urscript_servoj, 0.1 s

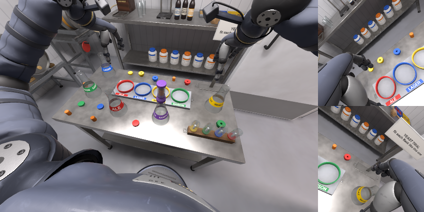R joints 104 33 -76 110 -108 97 -106, 516 -82 327, 0 0 -100, 100 0 0, 96, tips 15 -12 123, 21 106 124, 4 106 125, -13 107 122, -28 104 102. L joints 78 68 -44 113 75 -96 36, 503 337 326, 0 0 -100, -100 2 0, 86, tips 15 4 124, 24 -94 126, 6 -98 125, -10 -40 66, -21 -38 60. Torso joints 637. Head 17 54. Camera 121 21 559, 56 17 -81, 29 -96 0
servoj([1.8201, 0.5728, -1.3305, 1.9202, -1.8773, 1.6975, -1.8536]) # right
rq_move(0) # right
set_thumb([0.015, -0.012, 0.123]) # right
set_index([0.021, 0.106, 0.124]) # right
set_middle([0.004, 0.106, 0.125]) # right
set_ring([-0.013, 0.107, 0.122]) # right
set_little([-0.028, 0.104, 0.102]) # right
servoj([1.3654, 1.1790, -0.7604, 1.9641, 1.3096, -1.6736, 0.6314]) # left
rq_move(28) # left
set_thumb([0.015, 0.004, 0.124]) # left
set_index([0.024, -0.094, 0.126]) # left
set_middle([0.006, -0.098, 0.125]) # left
set_ring([-0.010, -0.040, 0.066]) # left
set_little([-0.021, -0.038, 0.060]) # left
set_torso([0.637])
set_head([0.2974, 0.9383])

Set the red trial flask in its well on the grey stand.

servoj([1.8208, 0.5722, -1.3302, 1.9217, -1.8768, 1.6987, -1.8521]) # right
servoj([1.2527, 1.3253, -0.7316, 2.0705, 1.3812, -1.5447, 0.5892]) # left
rq_move(81) # left
set_thumb([0.015, -0.008, 0.124]) # left
set_index([0.024, -0.084, 0.125]) # left
set_middle([0.006, -0.086, 0.125]) # left
set_ring([-0.010, -0.041, 0.066]) # left
